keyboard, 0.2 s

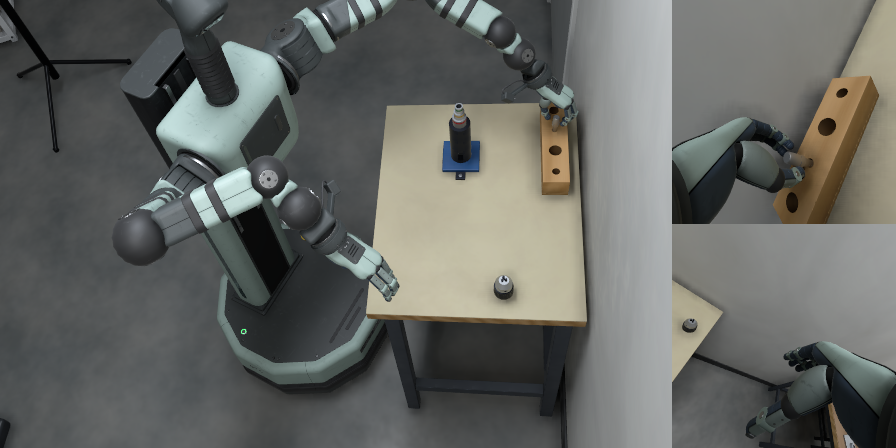R -142 1215 631, 0 100 0, 86 0 -51, 81, tips 13 -10 103, 18 89 104, 3 90 105, -11 90 102. L 274 1513 1164, 1 100 1, -90 1 44, 25, tips 13 -21 104, 20 -58 105, 5 -59 105, -8 -34 55. Base. Camera 1611, -14 84 52, 99 16 0

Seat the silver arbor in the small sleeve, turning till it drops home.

L> a1 f1 x3 index 0 1 0 middle 0 1 0 ring 0 0 1
